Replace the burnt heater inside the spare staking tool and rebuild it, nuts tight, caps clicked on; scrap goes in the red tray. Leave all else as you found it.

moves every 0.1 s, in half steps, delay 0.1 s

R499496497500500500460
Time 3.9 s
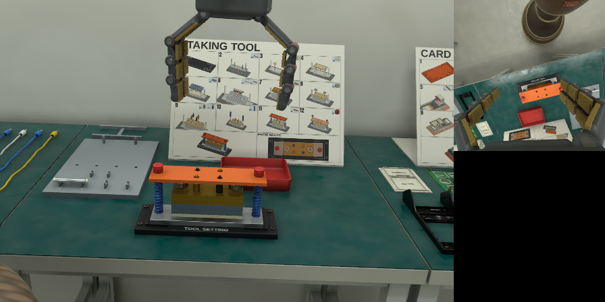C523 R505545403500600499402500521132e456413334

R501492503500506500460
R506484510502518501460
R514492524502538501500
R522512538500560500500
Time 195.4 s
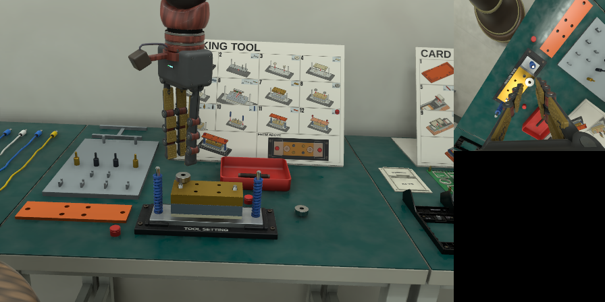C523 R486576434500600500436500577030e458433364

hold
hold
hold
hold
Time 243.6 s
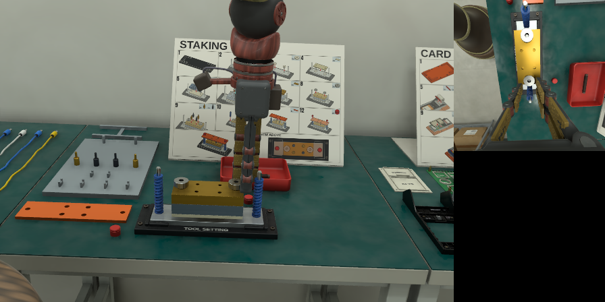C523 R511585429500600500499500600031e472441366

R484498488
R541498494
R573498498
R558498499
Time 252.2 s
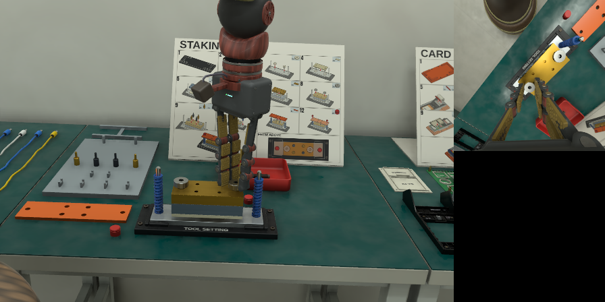C523 R509585429500600500437500578024e471440366

R500496500501614503500
R498496499500614500500
R498496499500614500500
R501496498501606498500
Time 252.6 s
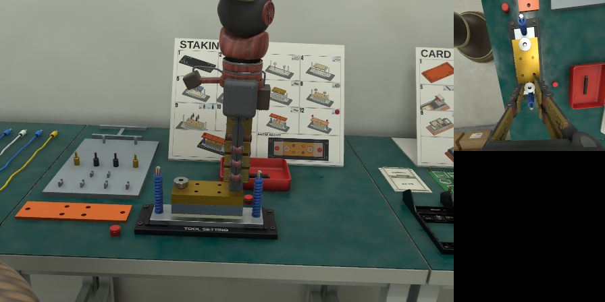C523 R509585429500600500515500599024e471440366

R502496497500568500500
R498496499502526501500
hold
R498496499501502498500
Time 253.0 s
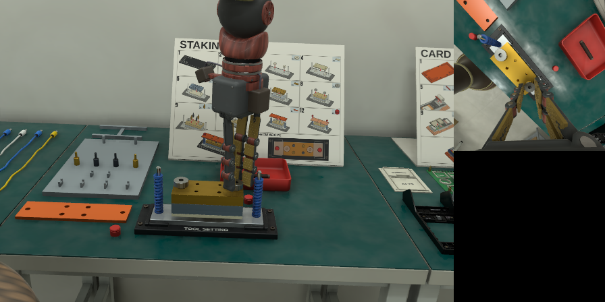C523 R509585429500600500561500579023e471440366

hold
hold
R500496500500502500510
R500496500500502500507
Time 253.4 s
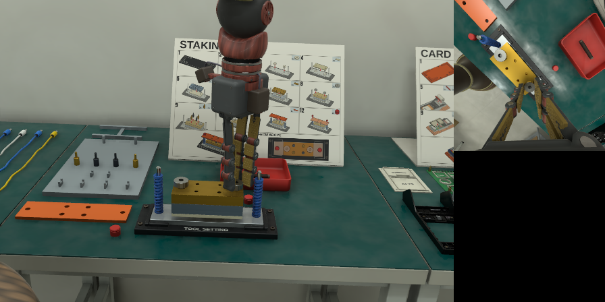C523 R509585429500600500562500579023e471440366

hold
hold
hold
hold
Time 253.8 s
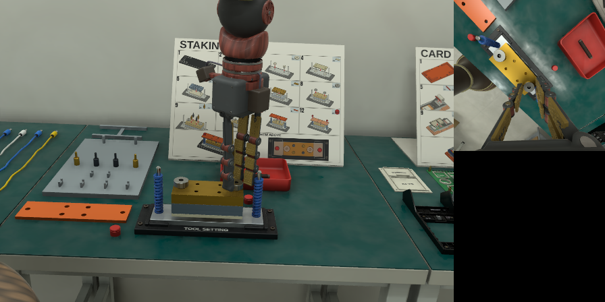C523 R509585429500600500562500578030e471441366

R498492496
R498472496
R497450498
R496438500
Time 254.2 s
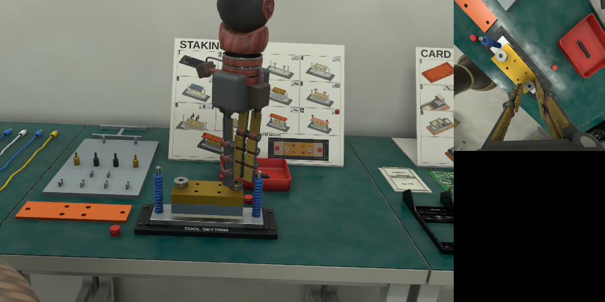C523 R509582429500600500562500578030e470439365

R490442501500498500500
R470456515500492500500
R448470530500488500500
R424484544500484500500
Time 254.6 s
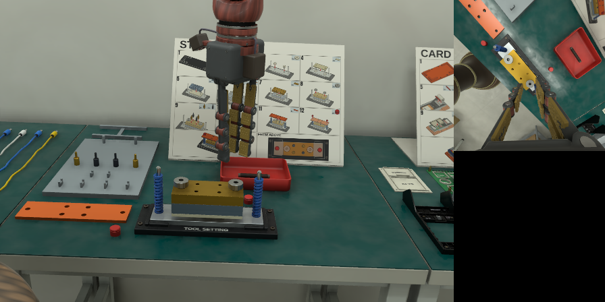C523 R505571431500600501559499581030e467433361

R410492552500480500500
R402498554500478500500
R401502556499478502500
R402506557501478503500
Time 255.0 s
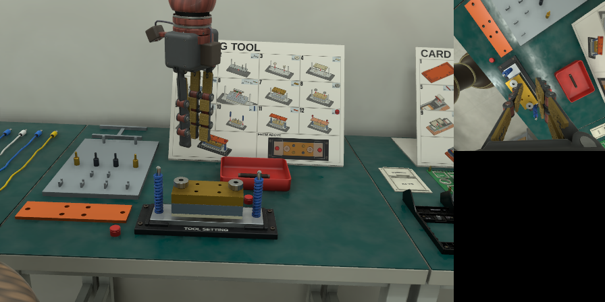C523 R486571443501600500547500588030e458434366

R404508558502478501500
R404512553502478501500
R404514553502478501500
R404518553502478501500
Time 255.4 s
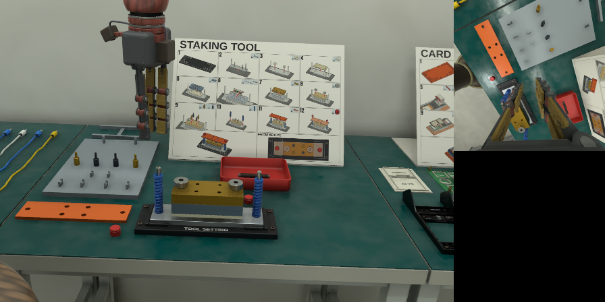C523 R465573455501600500532500595030e449437374

R403520555502478501500
R406522554501478503500
R408524555501478503500
R409528553502480501500
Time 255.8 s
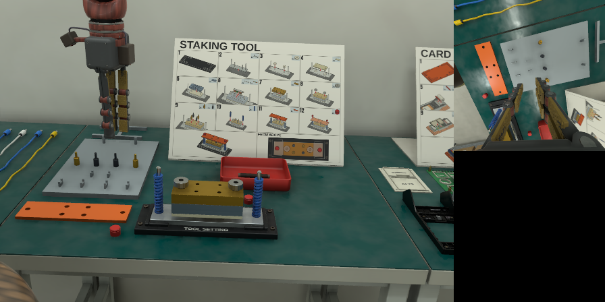C523 R445578468501600499516500599030e439444382

R411532550503480502500
R424534544503482502500
R439536534502486501500
R462532522502490501500
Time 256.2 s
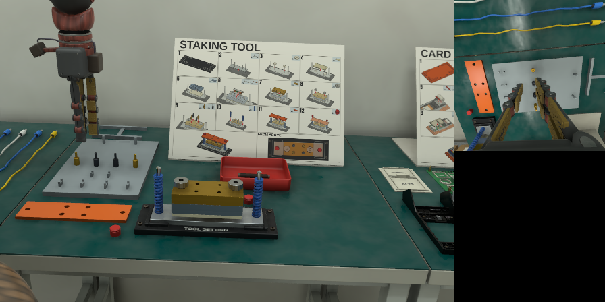C523 R427586478501600500502500600030e430454391

R482524511
R496510502
hold
hold
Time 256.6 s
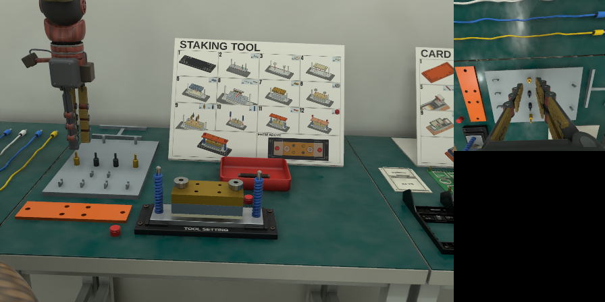C523 R422591481501600500499500600030e427460395

hold
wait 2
R504496498
R506496497
hold
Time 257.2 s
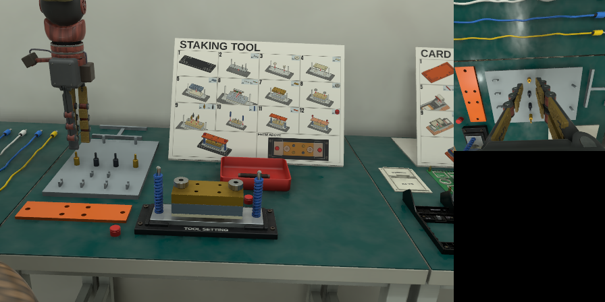C523 R423591481500600500499500600030e427460395

hold
R501496498
hold
R501504498
R501518498
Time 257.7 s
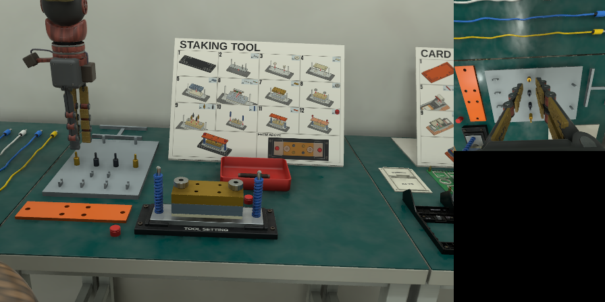C523 R423591481500600501499499600030e427460395

R501528498
R502530497
R502520497
hold
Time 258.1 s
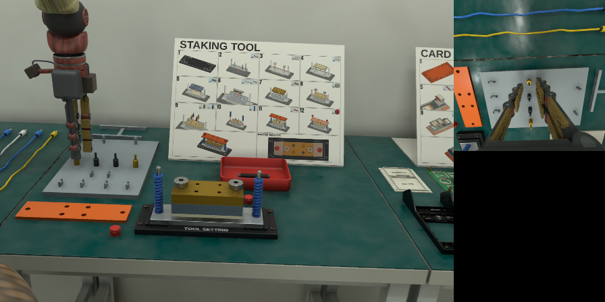C523 R423598481500600500499500600030e427463396

hold
hold
hold
R501498498499500502470
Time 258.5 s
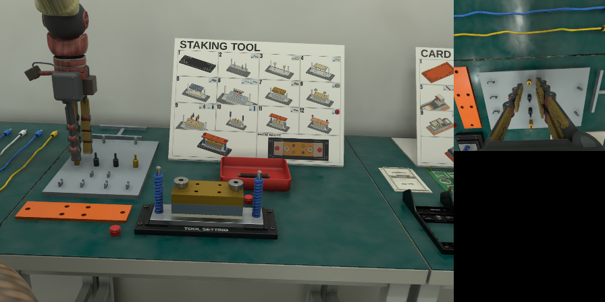C523 R423598481500600501499499600030e427464397

hold
hold
hold
hold
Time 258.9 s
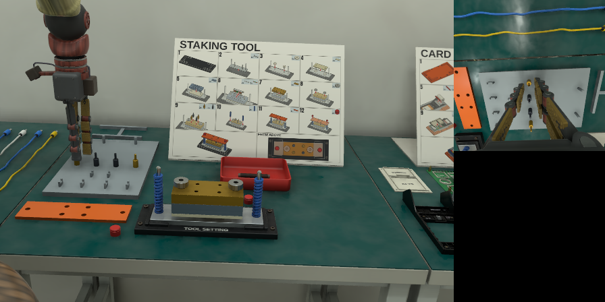C523 R423598481500600500499500600021e428464397

hold
hold
hold
hold
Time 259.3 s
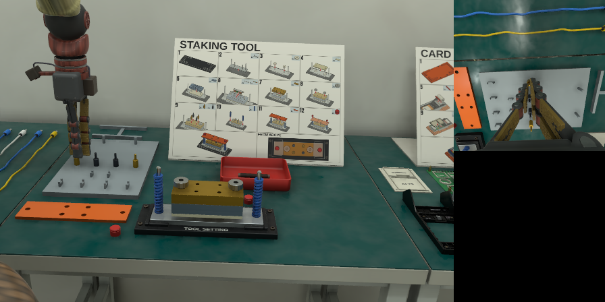C523 R423598481500600500499500600004e428464397

hold
R501488498
R501474498
R501456498
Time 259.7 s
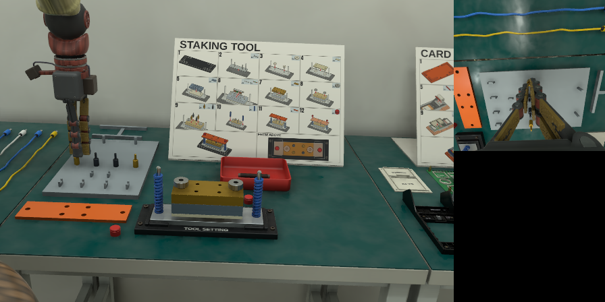C523 R423597481500600500499500600003e428464397

R502442497
R510438490
R527444481500500500500
R550450469
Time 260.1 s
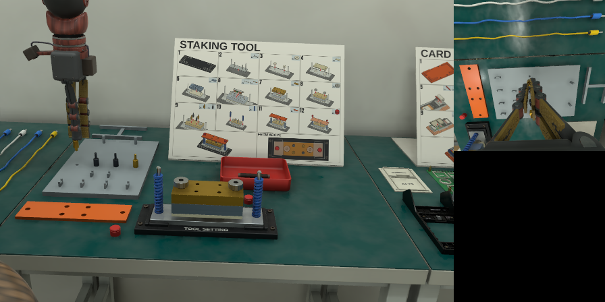C523 R424586480500600501499499600003e428457393

R573454457
R586458448
R593462443
R595468440
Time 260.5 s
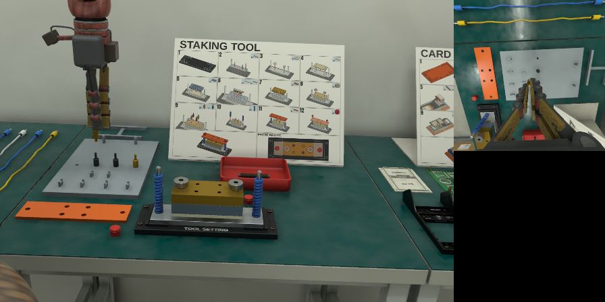C523 R440577471499600501499499600003e435447385

R597472441
R597476441
R597478441
R597480441
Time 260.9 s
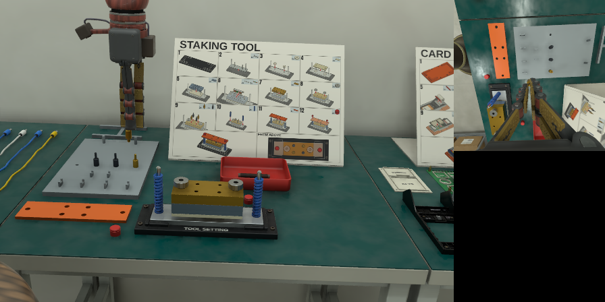C523 R460572458499600501499499600003e445439376

R599482442
R600486440
R598490439
R597494441
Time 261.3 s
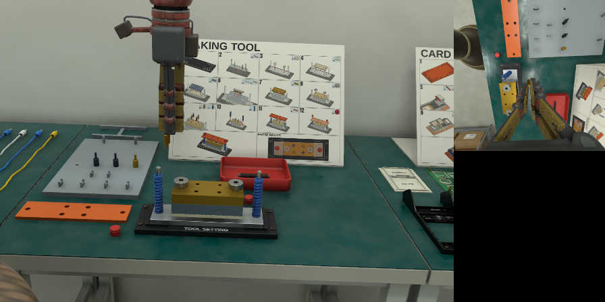C523 R481569446499600501499499600003e454434368

R596498442
R586508448
R568518459
R544526472499500497500
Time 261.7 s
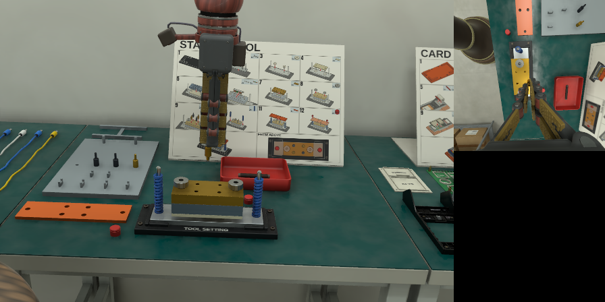C523 R500570435499600501499499600003e463433363

R519528488
R501522494
R497510498
hold
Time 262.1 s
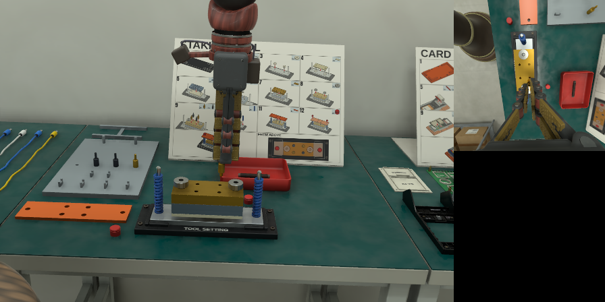C523 R504576432500600500499500600003e467435364

hold
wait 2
R498496499
R497496498
hold
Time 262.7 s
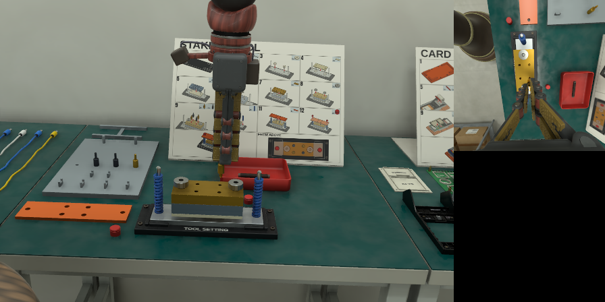C523 R504576432500600500499500600003e467436364

R497496498
hold
hold
R500510500
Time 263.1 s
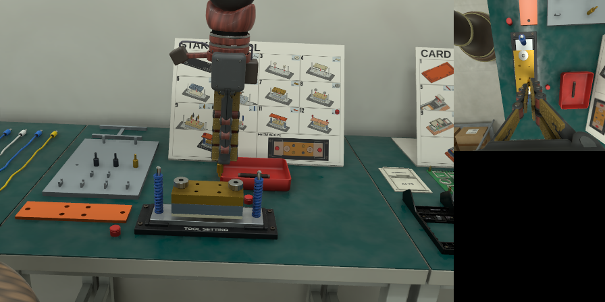C523 R504576432500600500499500600003e466435364

R500520500
R498522499
R500516500
R498512499
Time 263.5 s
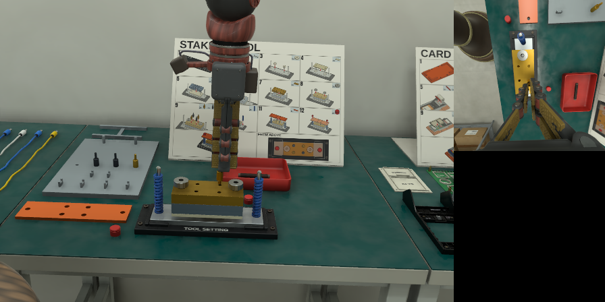C523 R504580432500600500499500600003e467438365

R499508497
R499504497
hold
hold
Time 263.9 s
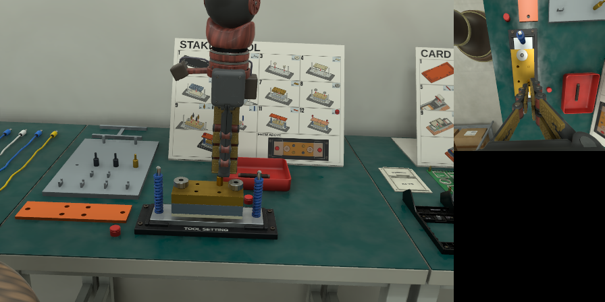C523 R504582432500600500499500600003e468439366

R498498499500500500510
R498498499500500500509
hold
hold
hold
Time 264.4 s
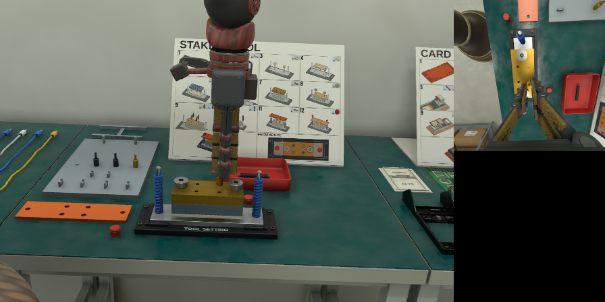C523 R504582433500600500499500600013e468439367

hold
R499484497
R499462497
R491448504
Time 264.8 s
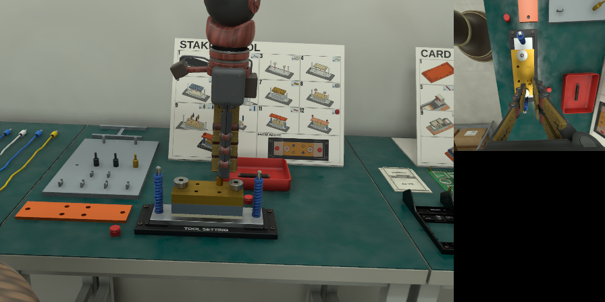C523 R504581432500600500499500600015e468439366

R479452513
R457466526
R433478544
R414490556
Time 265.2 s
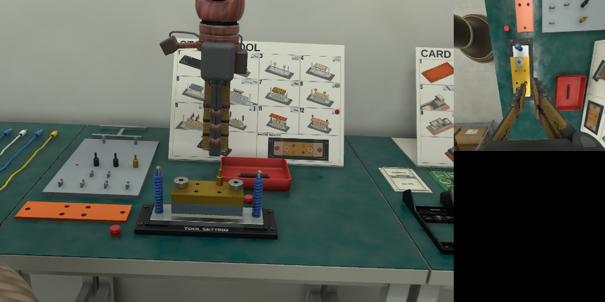C523 R498572437500600500499500600015e464434364

R406498563
R404504562
R404508562
R405512560
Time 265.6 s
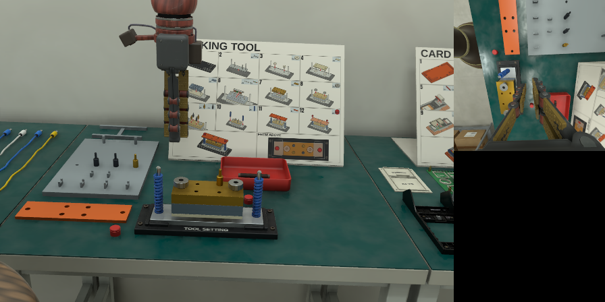C523 R478573451501600500499500600015e455437371

R407516561
R407520561
R409522561
R410528559
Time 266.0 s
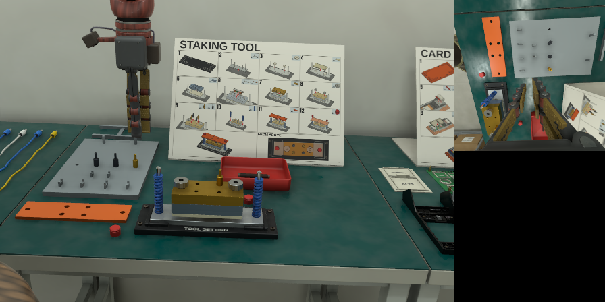C523 R457577464501600500499500600015e446443380

R410532559
R420536555
R432540546
R452538530
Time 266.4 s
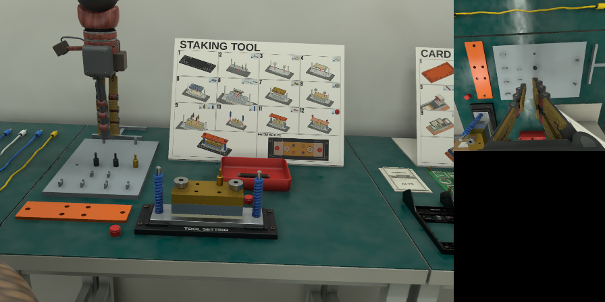C523 R439585477501600499499501600015e436453390

R474530517
R492516507
hold
R502498497
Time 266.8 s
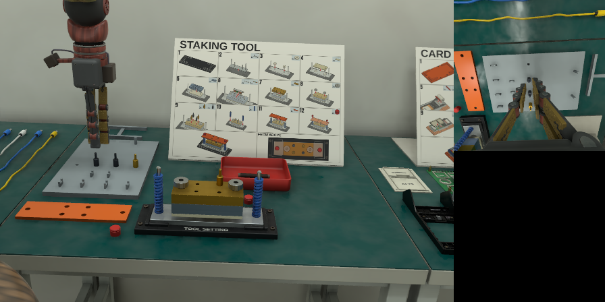C523 R433591481500600500499500600015e433460395

hold
hold
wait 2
R504494498
hold
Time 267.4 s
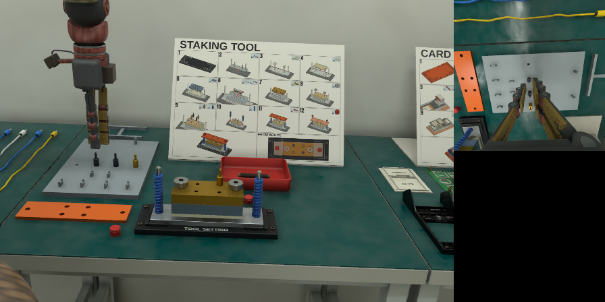C523 R434591481500600500499500600015e433460395

R504496498
hold
hold
R502510497
